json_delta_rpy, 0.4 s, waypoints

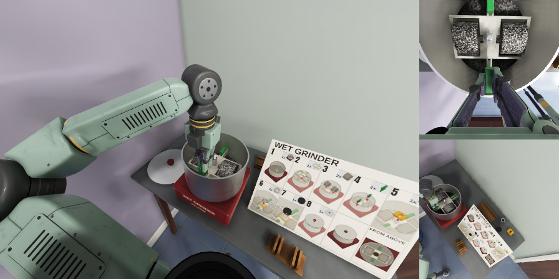R 547 22 244, 0 0 -100, -50 -87 0, 13. Base. Camera 242 1 581, 78 0 -62, 1 -100 0

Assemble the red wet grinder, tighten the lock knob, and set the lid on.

{"arm": {"position": {"x": -0.3, "y": -0.6, "z": -9.4}, "rotation": {"roll": 0.0, "pitch": -0.5, "yaw": -0.5}, "grip": 0.00}}
